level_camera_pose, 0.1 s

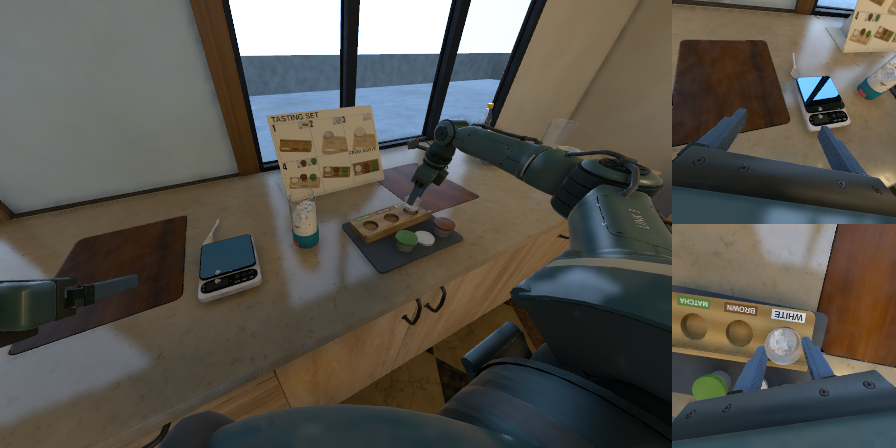R 247 365 600, -16 97 16, 65 -2 76, 48. L -383 292 220, -3 64 77, 100 0 4, 100. Base. Camera 445, 0 62 79, 100 0 0
R562591400484597516565498576048 L404573305497564577600500504100 B500500500

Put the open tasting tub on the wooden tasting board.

R562593400484597516565498576042
